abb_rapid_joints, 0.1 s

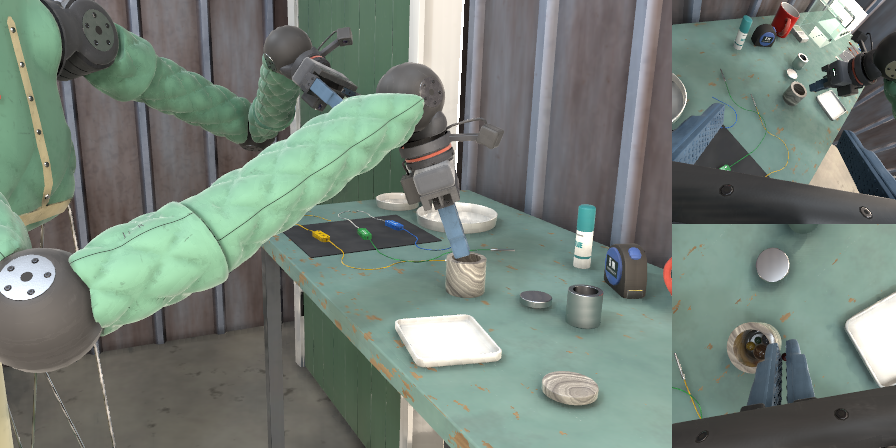R joints 63 14 -59 92 -134 98 46, 858 93 78, 33 9 -94, 26 -97 0, 7. L joints 15 64 -8 143 47 -61 -124, 631 300 218, 81 -35 -47, -21 -92 32, 110. Torso joints 637. Camera 1069 -799 372, -39 88 -28, 92 40 0
T_ROB_R: MoveAbsJ [62.8,13.9,-59.3,91.8,-133.5,98.0,46.1], vmax, fine, tool0;
T_ROB_R: g_MoveTo 6.6;
T_ROB_L: MoveAbsJ [15.4,64.1,-7.9,143.0,47.5,-61.5,-124.5], vmax, fine, tool0;
T_ROB_L: g_MoveTo 110.0;
Set_torso [636.8];

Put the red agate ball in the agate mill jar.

T_ROB_R: MoveAbsJ [63.1,11.5,-60.4,89.7,-134.8,96.9,47.0], vmax, fine, tool0;
T_ROB_R: g_MoveTo 6.3;
T_ROB_L: MoveAbsJ [15.5,64.1,-8.0,143.1,47.5,-61.6,-124.4], vmax, fine, tool0;
